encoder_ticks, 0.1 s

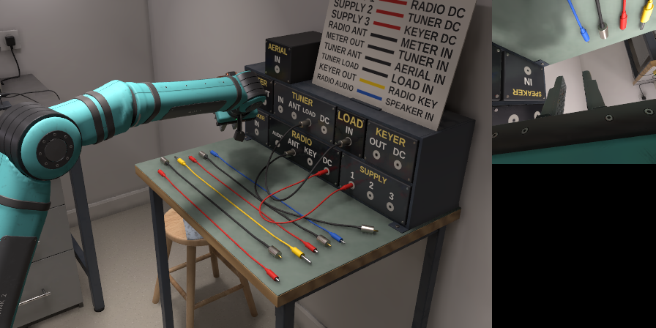R joints -4 23 77 46 62 -78, 953 198 113, 31 65 -69, -91 41 -2, 27. Camera 15 -841 688, 62 64 -45, 72 -70 -1
2007,2308,2922,2567,2759,1155,27

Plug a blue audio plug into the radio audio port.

2005,2335,2901,2591,2852,1063,27
